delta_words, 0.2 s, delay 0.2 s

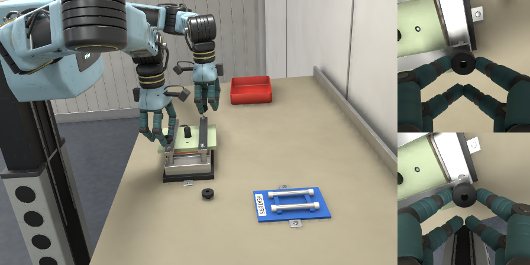R -134 413 879, 0 100 0, -36 0 -93, 23, tips 18 -19 131, 19 21 131, -19 9 128, -19 -8 128. L -9 413 1050, 1 100 -1, 23 1 97, 22, tips 18 19 130, 19 -20 131, -19 -6 127, -19 5 126. Base. Camera 530, -4 42 91, 100 9 0

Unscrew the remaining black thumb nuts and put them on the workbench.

R right 15 up 6 near 22 cw 46 close 15t500506498i499491497m500502500r500497501 L left 6 up 6 away 22 cw 49 close 14t501489496i499521492m500504498r500496499 B500500500
